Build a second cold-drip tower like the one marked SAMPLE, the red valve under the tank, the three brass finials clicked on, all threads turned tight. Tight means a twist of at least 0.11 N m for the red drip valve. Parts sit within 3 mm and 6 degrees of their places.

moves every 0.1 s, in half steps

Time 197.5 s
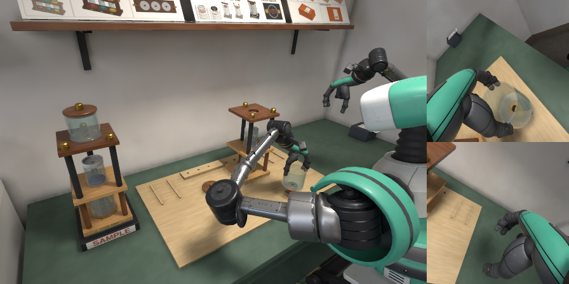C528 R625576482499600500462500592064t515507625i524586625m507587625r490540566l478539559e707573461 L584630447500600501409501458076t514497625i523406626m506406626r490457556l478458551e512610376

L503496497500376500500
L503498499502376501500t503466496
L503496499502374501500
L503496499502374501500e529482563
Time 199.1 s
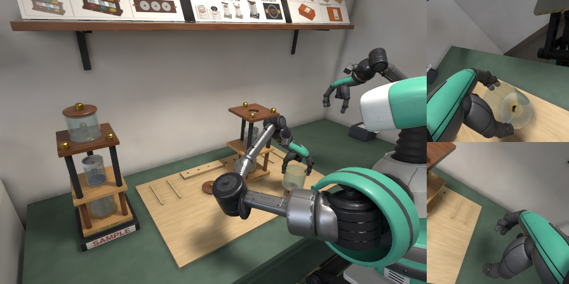C528 R625576482499600500462500592064t515507625i524586625m507587625r490540566l478539559e707573461 L584631447501600501400501506076t514497625i523406626m506406626r490457556l478458551e516609383

L500490500498492499500e495490496
L501490498500428500500e465488454
L499494496501388503500
L499496496502376501500
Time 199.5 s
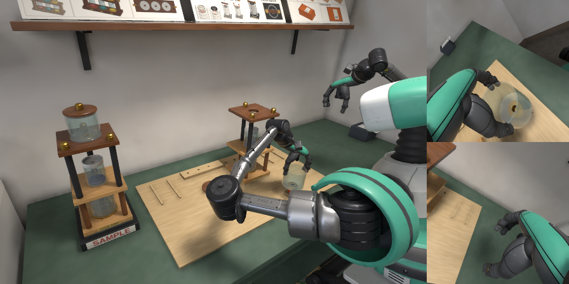C528 R624576482499600500462500592064t515507625i524586625m507587625r490540566l478539559e707573461 L584630447500600501409501458076t514497625i523406626m506406626r490457556l478458551e512607378

L501496496501376498500e475492455
L503498499501380498500e495508484
L503498499500380500500t503465496
L503496499501376503500
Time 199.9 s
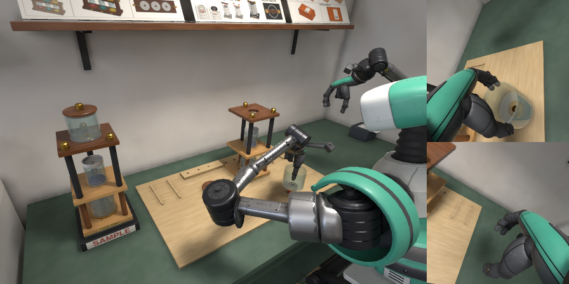C528 R624576482499600500462500592064t515507625i524586625m507587625r490540566l478539559e707572461 L584630446500600501470501405076t515497625i523406626m506406626r490457556l478458551e510608373

L503496499501386503500
L502504501502428501500
L502512501502486501500
L498510499499554502500
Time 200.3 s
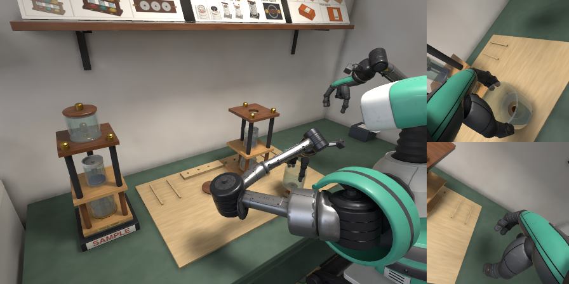C528 R625576482499600500462500592064t515507625i524586625m507587625r490540566l478539559e707573461 L584631447500600502505502400076t515497625i523406626m506406626r490457556l478458551e514608381

L499506497497602501500
L496506499497624501500
L498506499500626500500
L498506499499626497500
